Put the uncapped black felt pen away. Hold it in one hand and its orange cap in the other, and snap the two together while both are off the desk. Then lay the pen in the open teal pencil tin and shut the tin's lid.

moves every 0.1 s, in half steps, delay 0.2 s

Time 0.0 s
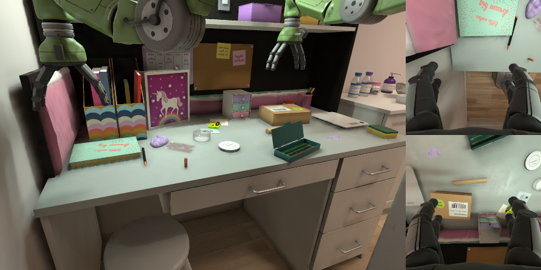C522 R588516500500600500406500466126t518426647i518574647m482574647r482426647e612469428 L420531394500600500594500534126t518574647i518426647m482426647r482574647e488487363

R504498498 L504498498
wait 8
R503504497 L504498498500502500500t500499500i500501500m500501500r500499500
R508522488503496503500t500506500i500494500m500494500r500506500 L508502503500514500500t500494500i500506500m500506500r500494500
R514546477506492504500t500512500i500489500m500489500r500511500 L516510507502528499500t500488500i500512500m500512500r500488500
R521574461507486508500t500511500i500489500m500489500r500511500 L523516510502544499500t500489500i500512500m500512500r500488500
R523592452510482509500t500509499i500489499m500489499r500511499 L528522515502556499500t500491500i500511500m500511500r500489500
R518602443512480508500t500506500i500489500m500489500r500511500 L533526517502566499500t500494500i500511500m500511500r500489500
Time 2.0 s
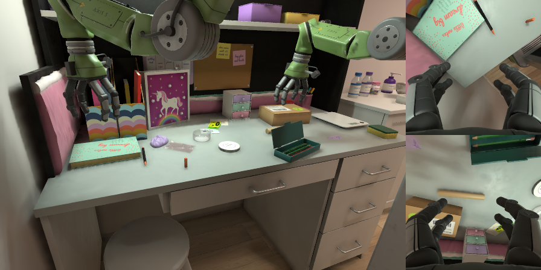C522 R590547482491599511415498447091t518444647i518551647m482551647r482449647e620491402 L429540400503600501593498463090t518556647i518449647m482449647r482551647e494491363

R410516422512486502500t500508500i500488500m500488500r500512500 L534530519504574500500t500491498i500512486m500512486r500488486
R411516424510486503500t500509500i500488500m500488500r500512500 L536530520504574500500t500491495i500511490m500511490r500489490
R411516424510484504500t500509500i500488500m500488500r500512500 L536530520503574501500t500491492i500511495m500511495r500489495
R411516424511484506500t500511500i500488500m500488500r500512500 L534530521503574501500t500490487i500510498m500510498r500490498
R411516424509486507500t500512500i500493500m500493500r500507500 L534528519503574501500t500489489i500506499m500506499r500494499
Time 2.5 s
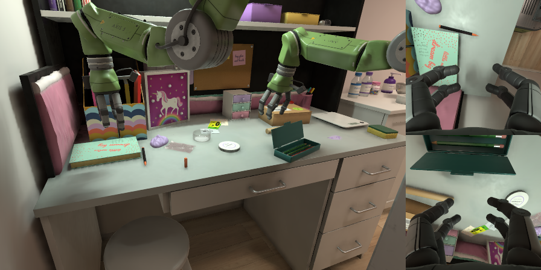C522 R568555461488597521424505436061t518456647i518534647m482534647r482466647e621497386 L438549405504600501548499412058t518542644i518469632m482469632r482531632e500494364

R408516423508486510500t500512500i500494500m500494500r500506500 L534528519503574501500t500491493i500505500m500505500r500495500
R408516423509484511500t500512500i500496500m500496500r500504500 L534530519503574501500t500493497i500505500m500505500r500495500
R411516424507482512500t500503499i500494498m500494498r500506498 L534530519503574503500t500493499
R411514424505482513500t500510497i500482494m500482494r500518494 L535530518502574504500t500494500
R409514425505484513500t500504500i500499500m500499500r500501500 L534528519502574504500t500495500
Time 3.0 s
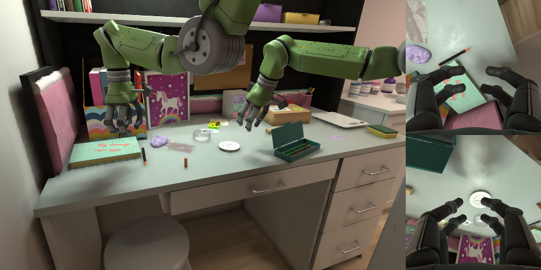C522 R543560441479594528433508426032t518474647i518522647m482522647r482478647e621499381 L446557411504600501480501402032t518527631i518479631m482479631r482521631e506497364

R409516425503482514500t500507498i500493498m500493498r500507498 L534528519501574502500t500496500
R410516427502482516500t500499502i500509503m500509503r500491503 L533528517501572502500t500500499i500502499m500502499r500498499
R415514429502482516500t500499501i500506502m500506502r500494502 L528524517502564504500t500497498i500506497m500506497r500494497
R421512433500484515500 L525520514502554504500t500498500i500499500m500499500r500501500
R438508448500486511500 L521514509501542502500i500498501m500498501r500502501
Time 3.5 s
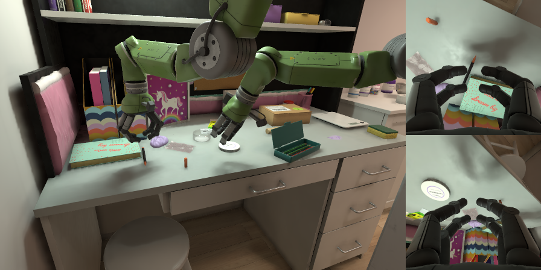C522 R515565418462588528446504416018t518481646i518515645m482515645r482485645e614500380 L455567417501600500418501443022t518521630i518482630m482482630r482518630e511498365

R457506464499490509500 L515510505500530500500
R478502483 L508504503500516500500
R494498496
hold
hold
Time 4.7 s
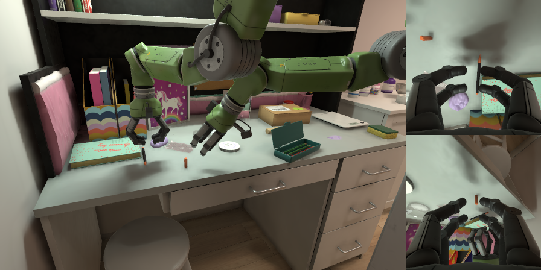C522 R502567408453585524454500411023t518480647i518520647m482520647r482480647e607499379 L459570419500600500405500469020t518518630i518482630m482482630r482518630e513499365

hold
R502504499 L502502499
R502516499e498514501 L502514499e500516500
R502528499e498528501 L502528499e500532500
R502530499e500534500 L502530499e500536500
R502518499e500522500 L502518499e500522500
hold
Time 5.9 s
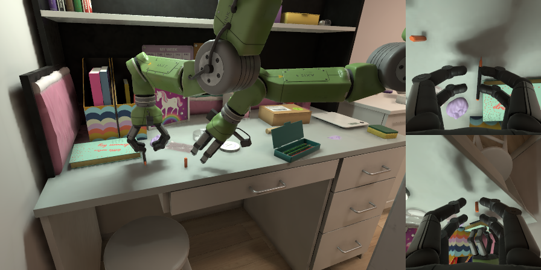C522 R503573407453585524454500411023t518480647i518520647m482520647r482480647e607505379 L459576419500600500405500469020t518518630i518482630m482482630r482518630e514506364

R484502504507500512500 L485518495500502500500
R477506507510500520500 L483526494
R471508509512500523500 L486530493
R465506510515500526500 L491530495501502502500
R464506508516500528500 L498528496
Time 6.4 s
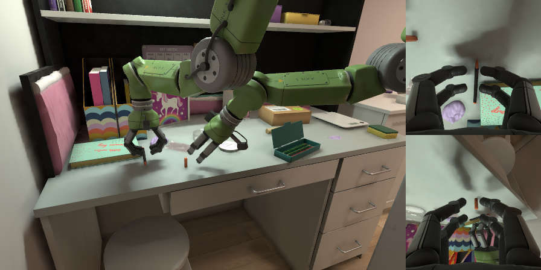C522 R500573408448581527454500411023t518480647i518520647m482520647r482480647e607506379 L457579418500600499405500470020t518518630i518482630m482482630r482518630e511504366

R469512508513500527500 L502520499
R475518508512500523500 L502512499
R483518507509500518500 L502510499
R493516503507498512500 L502508499
R498508501503498507500
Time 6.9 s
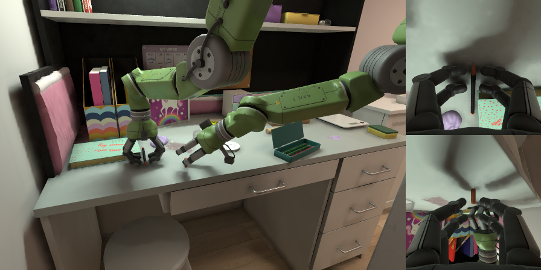C522 R489576412430561537453500411023t518480647i518520647m482520647r482480647e603506379 L455587418500600500404500470020t518518630i518482630m482482630r482518631e509503367

hold
hold
hold
hold
Rt500505500i500495500m500495500r500505500 L503500497t500495500i500505500m500505500r500495500
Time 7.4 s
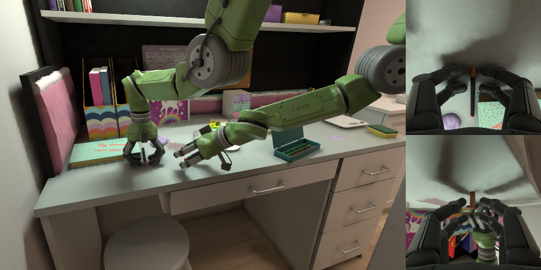C522 R488578412426556538454500411024t518480647i518520647m482520647r482480647e601507379 L455588418500600500404500470020t518518630i518482630m482482630r482518631e509503367

R504498498 L503502497
Rt500505500i500495500m500495500r500505500 L503502497t500495500i500505500m500505500r500495500
Rt500505500i500494500m500494500r500506500 Lt500497500i500505500m500505500r500495500
Rt500505500i500495500m500495500r500505500 Lt500497500i500505500m500505500r500495500
Rt500505500i500494500m500494500r500506500 Lr500495500
Rt500501500i500499500m500494500r500506500 L505502491t500497500i500505500m500500501r500500501
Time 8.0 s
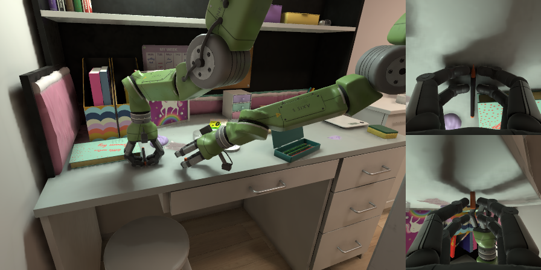C522 R488578412426556538454500411012t518486647i518514647m482514647r482486647e601507379 L455588417500600500404500470009t518513630i518487630m482487630r482513630e509503367

Rm500494500r500506500 L507502484t500497500i500505500m500499500r500501500
Rt500502499i500496498m500498499r500502499 L509502479t500496500
Rt500512495i500482492m500487493r500513493 L509502479t500496500i500504500
Rt500521490i500470484m500474484r500526484 L508502482t500499499i500504498m500505498r500495498
Rt500527485i500464477m500467477r500533477 L507502486t500499498i500505497m500506497r500494497
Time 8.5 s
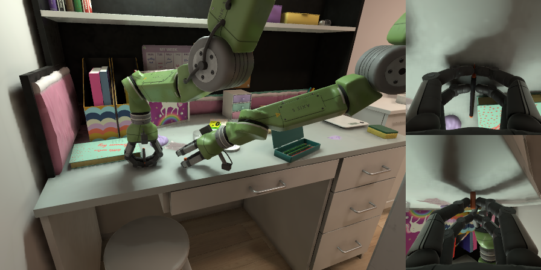C522 R488578412426556538454500411008t518488647i518512647m482507647r482493647e601507379 L455588415500600500404500470000t518509630i518493630m482488630r482512630e511505365

L505502491
R503498501r500531479 Lm500505498r500495498
Rm500469479 Li500503498
R502498499
hold
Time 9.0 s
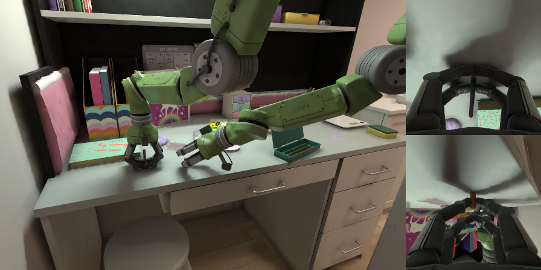C522 R488578413426556538454500411003t518490646i518510646m482505645r482495645e601507379 L456588413500600500404500470000t518509630i518494630m482489630r482511630e512506363

hold
Lt500499499i500502499m500502499r500498499
L502500499t500500501i500501500m500501500r500499500
Lt500501500i500499500m500499500r500501500
Lt500502500i500498500m500498500r500502500
L500502504t500503500i500497500m500497500r500503500
L498500512t500503500i500497500m500497500r500504500
L499500518t500506501i500491501m500494501r500506501
L497500519t500506501m500494501r500506501
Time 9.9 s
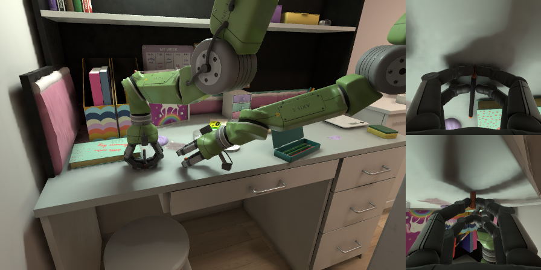C522 R488578412426556538454500411003t518490646i518510646m482505645r482495645e601507379 L456589414500600500404500470002t518511630i518492629m482487629r482512630e512505364

L498500516t500506501m500494501r500506501
L500500511i500496501m500495501
L500500504i500497501r500503501
Lt500501501i500497501m500498501r500502501
Lt500499501i500499501m500500501r500500501
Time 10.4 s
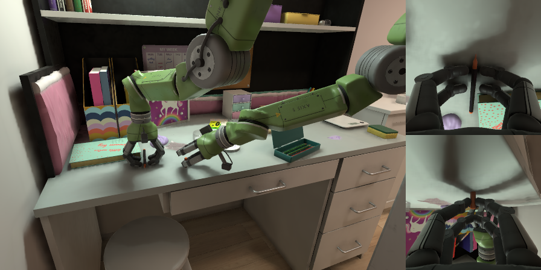C522 R488578413426556538454500411003t518490646i518510646m482505645r482495645e601507379 L455588418500600500404500470017t518518630i518484630m482481630r482519630e509503367

Lt500496499i500504499m500504499r500496499
Lt500492497i500510496m500509496r500491496
L504502498t500490495i500514492m500514493r500486493
Li500511494
Lt500505502i500494503m500496503r500504503
Lt500507504i500492504m500494505r500506505
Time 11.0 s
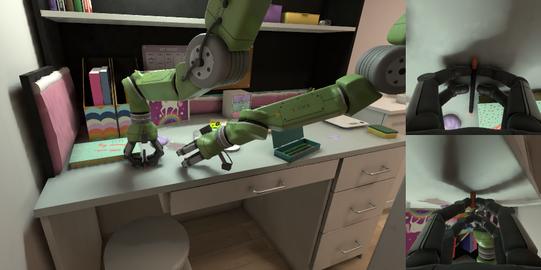C522 R488578413426556538454500411003t518490646i518510646m482505645r482495645e601507379 L455589418500600500404500470006t518512628i518490628m482488627r482512627e509503367

Lt500503502i500498502m500498503r500502503
L502496499t500497500i500505499m500504499r500496499
R502496499 L502496499t500495498i500508497m500506497r500494497
R502484499 Lt500495498i500508497m500507497r500493497
R504470498 Lt500497499i500504499m500503499r500497499
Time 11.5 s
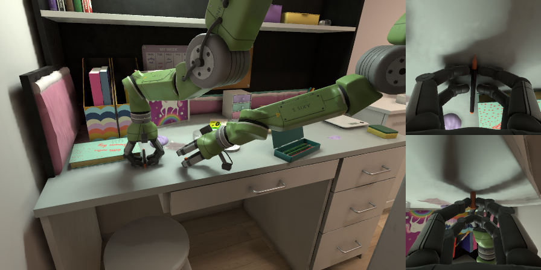C522 R488578412426556538454500411003t518490646i518510646m482505645r482495645e601507379 L455588418500600500404500470011t518514630i518487629m482487630r482513630e509503367

R509456501498504501500 L502496499t500498500
R515448505497508503500 Li500504499m500503499r500496499
R531448511493516505500 Lt500497499i500505498m500504498r500495498
R549452519489526505500 Lt500497498i500506497m500505498r500494497
R560460525485532506500 Lt500496498i500507496m500506497
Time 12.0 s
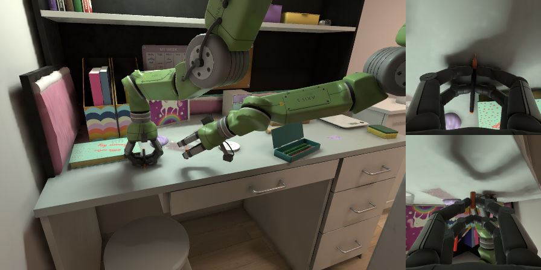C522 R489570413427556539452498412003t518490646i518510646m482505645r482495645e607507378 L455588418500600500404500470004t518511629i518491629m482490629r482510629e509503367

R563466526486534508500 L502494499m500507496r500493496
R565468527486536508500 L504470498t500496498i500509495m500508496r500492496
R565468527484538509500 L506444498500498500500t500495497i500509494r500491495
R567468527484538509500t500526485i500465479 L518418501498492494500i500510494m500509495r500490495
R565468527485536506500 L535402505493482488500t500494496i500511493r500489494
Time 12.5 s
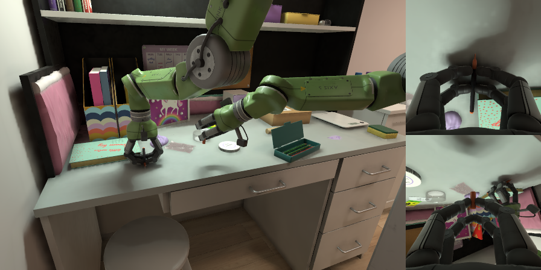C522 R504559420437558551430485430003t518490646i518510646m482505645r482495645e620509376 L455586418500600500404500470004t518511629i518491629m482490629r482510629e510504367

R566470529485536506500 L558400511488470481500i500512493m500510494
R564470530486536508500 L575410515486462476500t500493496i500512492m500511493r500488493
R555474523488532507500 L571430514484464476500i500513492m500512493
R542478519489526505500 L561448512485468480500i500514491m500513492r500487492
R537482517491522504500 L556456510488470481500t500492495i500515490r500486491
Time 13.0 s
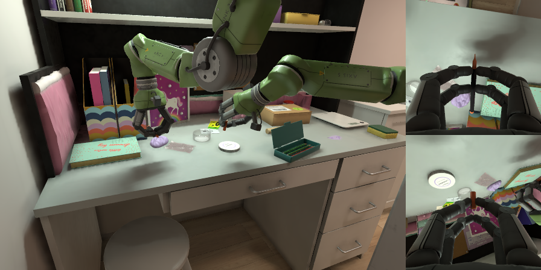C522 R522551428451563560413471460003t518491646i518510647m482505645r482495645e629509375 L467562420512599495413508451003t518510629i518491629m482490629r482510629e512504367

R536482515491520504500 L556462510490472480500
R538482513491520504500 L558468509487470479500t500491494i500516489m500514490r500484490
R538482515493520503500 L568464509486466477500
R536482515493520503500 L572460512486464477500t500490494i500517488m500516490r500483489
R547478520489526505500e500500500 L582470516485456474500i500518487m500517489r500482488e509446501
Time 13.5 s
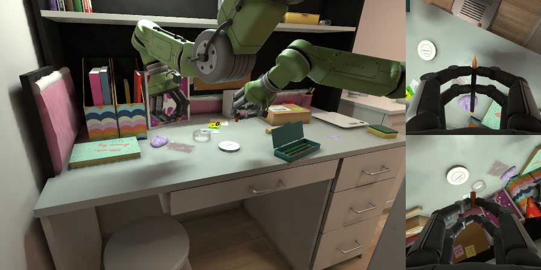C522 R533546433461568563408464482003t518491646i518510647m482505645r482495645e632508374 L481552423530595490431514429003t518510629i518491629m482490629r482510629e512500370

R558472526485532506500e502504499 L601482519480446467500e515448494
R561470527486534508500e501506497 L614500520479440463500t500489493i500519486m500518488r500481487e523468486
R563470526485534506500 L616518520479440463500
R559474523485534506500 L613538519479442465500
R550482521485532506500 L606552517482444466500
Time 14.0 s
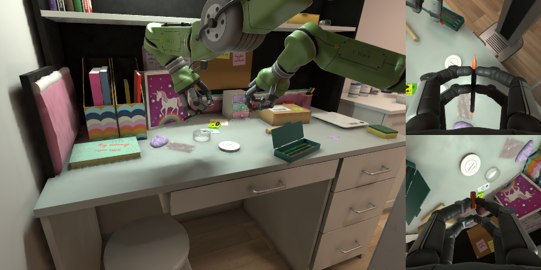C522 R546540439473573563409459509003t518491646i518510647m482505645r482495645e634508373 L507546427558581495474513404003t518510629i518491629m482490629r482510629e516487369

R527500513491524504500 L599562516483448468500
R504518500496512502500 L590564515484452472500
R491524495 L571540514490464480500i500520485m500518487
R488518492500502500500 L551506514495478489500
R493510494 L530492509
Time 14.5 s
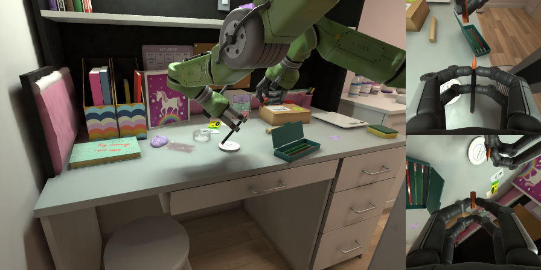C522 R556538443484579560416457534003t518491646i518510647m482505645r482495645e633508373 L536560432578561515524494403003t518510629i518491629m482490629r482510629e525495361

L512494504
hold
hold
L500500500500498500500
hold
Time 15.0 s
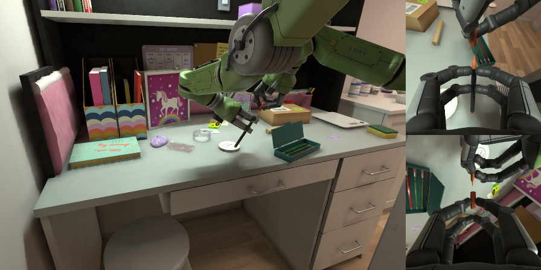C522 R555541442485579560417457535003t518491646i518510647m482505645r482495645e632509374 L543560435579558521533490406003t518510629i518491629m482490629r482510629e528496358

R500500496
R496506491498500501500
R494512490
R494512490501500502500
R493510492501500502500
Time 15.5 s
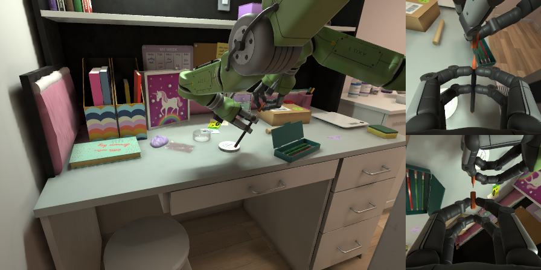C522 R554542442485579559417457535003t518491646i518510647m482505645r482495645e632509374 L543560435579558522533490406003t518510629i518491629m482490629r482510629e528496358

R493510494
R494508496
R498504496
hold
R501500497
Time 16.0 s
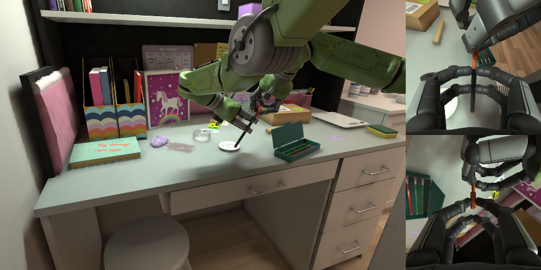C522 R552545440484579559417457535003t518491646i518510647m482505645r482495645e632509374 L543560435579558522533490406003t518510629i518491629m482490629r482510629e528496358

hold
hold
R496506495
R491514493
R489516494
R491516493
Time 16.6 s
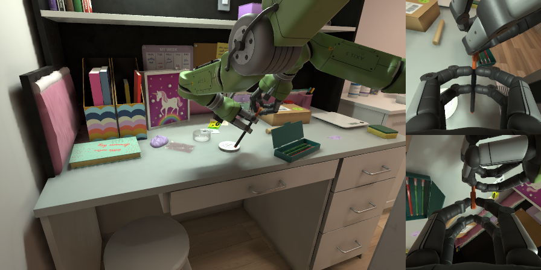C522 R551546440484579559417457536003t518491646i518510647m482505645r482495645e632509374 L543560435579558522533490406003t518510629i518491629m482490629r482510629e528496358

R491512493
R493514492
R491516493
R491516495
hold
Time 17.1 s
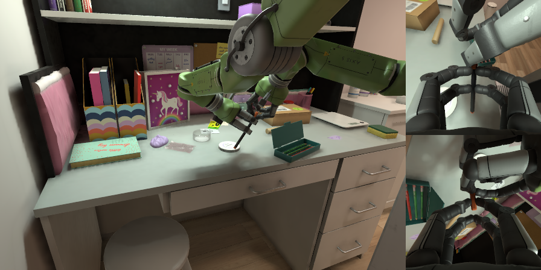C522 R549549439484579559417457535003t517491646i518510647m482505645r482495645e630509375 L543561434579557522533490406003t518510629i518491629m482490629r482510629e528496358

hold
R502502499
R504498500
R507496501
R507494501
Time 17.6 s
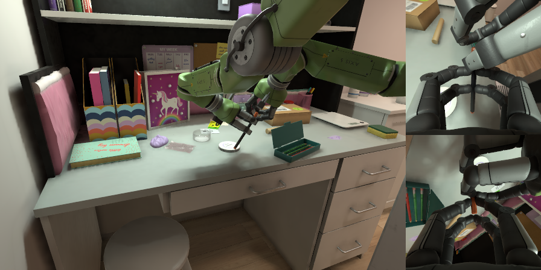C522 R548550438484579559417457535003t518491646i518510647m482505645r482495645e630509375 L543561434579557522534490406003t518510629i518491629m482490629r482510629e528496358

L502496499
hold
hold
R504496498
R504494500
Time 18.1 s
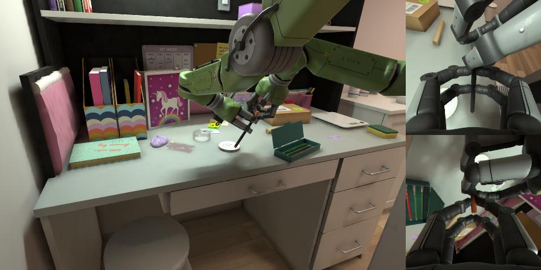C522 R549549439484579559417457535003t518491646i518511647m482505645r482495645e631509375 L543560435579558522533490406003t518510629i518491629m482490629r482510629e528496358

R504496500i499464477
hold
hold
hold
hold
R500500496503500492500 L503502497503500492500
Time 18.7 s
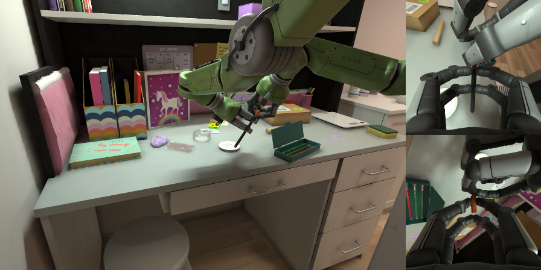C522 R550548439484579559417457536003t518491646i518511647m482505645r482495645e631509374 L543560435579558522533490406003t518510629i518491629m482491629r482510629e528496358

R499500492507500484500 L505504496507500484500
R496504491509500479500 L507510495511500478500
R495510489512500476500 L507516495512500476500
R495514487512500478500 L506520493511500478500
R495512489510500481500 L504518494510500481500
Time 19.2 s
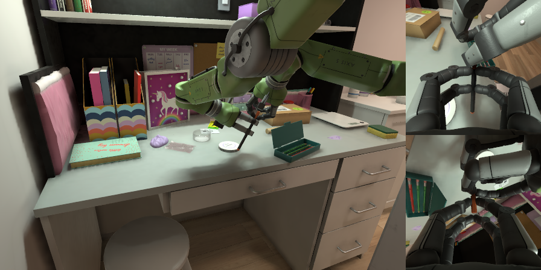C522 R549549438494577563412465533003t518491646i518511647m482505645r482495645e628509376 L544562434585546525532492406003t518510629i518491629m482491629r482510629e526497359

R499512492505500487500 L505516496507500486500
R500510496501500493500 L504512498504500494500
R501508497 L504508498
R502504499
R504502498
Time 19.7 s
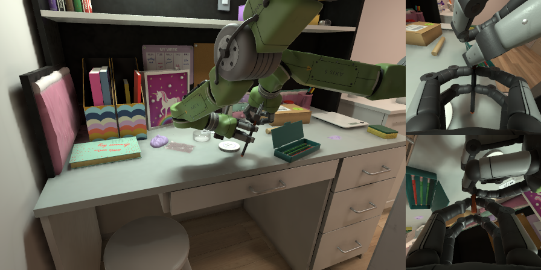C522 R549553436504573568408475531003t518491646i518511647m482505645r482495645e622509377 L545566434590533527531494405003t518510629i518491629m482491629r482510629e522499364

L501500497
hold
hold
hold
Lt500495497i500511493m500510494r500489494
